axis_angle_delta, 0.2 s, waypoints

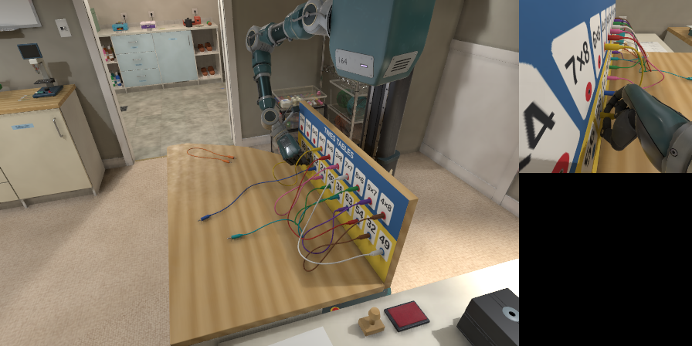R 103 -159 77, -54 28 -79, 45 89 0, 0, tips 13 36 105, 18 56 108, 6 45 63, -10 43 56, -22 42 51. Base. Camera 771 600 689, -43 -72 -55, -85 53 -4

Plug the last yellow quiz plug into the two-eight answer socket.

position: -0.2 0.2 0.0; rotation: -0.18 -0.22 0.96 1.5; thumb: 0.8 2.1 -1.3; index: 0.5 -2.0 -1.5; middle: 0.0 0.0 0.0; ring: 0.0 0.0 0.0; little: 0.0 0.0 0.0
base: -0.1 0.0 -0.1
